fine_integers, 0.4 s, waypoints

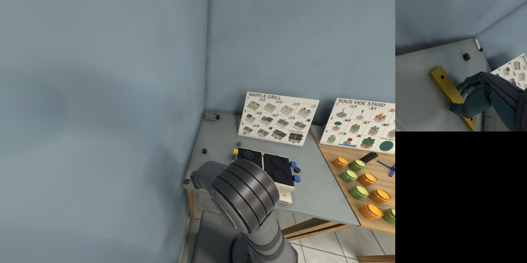R 352 191 14, 1 -21 -98, 100 1 1, 22, tips 13 22 104, 20 58 105, 5 57 105. Base. Camera 18 177 694, 69 15 -71, 21 -98 0
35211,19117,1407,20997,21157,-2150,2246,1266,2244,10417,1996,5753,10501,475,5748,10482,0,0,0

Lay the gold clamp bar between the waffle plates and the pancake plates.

35599,18755,7681,22667,19483,-2325,739,1463,4513,9637,1869,4587,10198,438,4585,10009,2,0,0
